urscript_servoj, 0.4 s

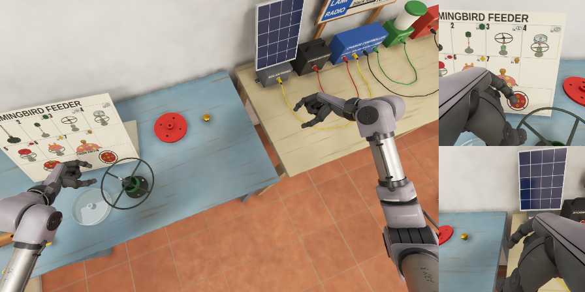R joints 10 37 102 66 -71 23, 521 -331 228, -9 62 -78, 99 0 -11, 32, tips 15 14 125, 23 78 126, 5 44 74, -11 40 66, -27 38 59. L joints -18 46 114 40 -47 58, 445 392 165, 15 -53 -83, -89 -44 12, 26, tips 15 -19 124, 23 -75 125, 5 -44 75, -11 -40 66, -27 -38 60. Torso joints 618. Base. Camera 215 -8 855, 36 -5 -93, -15 -99 0
servoj([0.1742, 0.6521, 1.7881, 1.1441, -1.2389, 0.4039]) # right
rq_move(170) # right
set_thumb([0.015, 0.014, 0.125]) # right
set_index([0.023, 0.078, 0.126]) # right
set_middle([0.005, 0.044, 0.074]) # right
set_ring([-0.011, 0.040, 0.066]) # right
set_little([-0.027, 0.038, 0.059]) # right
servoj([-0.3079, 0.8016, 1.9901, 0.6985, -0.8258, 1.0088]) # left
rq_move(187) # left
set_thumb([0.015, -0.019, 0.124]) # left
set_index([0.023, -0.075, 0.125]) # left
set_middle([0.005, -0.044, 0.075]) # left
set_ring([-0.011, -0.040, 0.066]) # left
set_little([-0.027, -0.038, 0.060]) # left
set_torso([0.618])
set_base([0.000, 0.000, 0.0000])

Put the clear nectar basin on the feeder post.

servoj([0.1740, 0.6506, 1.7890, 1.1416, -1.2393, 0.4045]) # right
set_thumb([0.015, 0.013, 0.125]) # right
set_ring([-0.012, 0.040, 0.065]) # right
servoj([-0.5594, 0.8355, 1.9738, 0.2788, -0.6790, 1.5026]) # left
set_thumb([0.015, -0.018, 0.124]) # left
set_little([-0.027, -0.037, 0.060]) # left
set_base([0.000, 0.000, -0.0001])
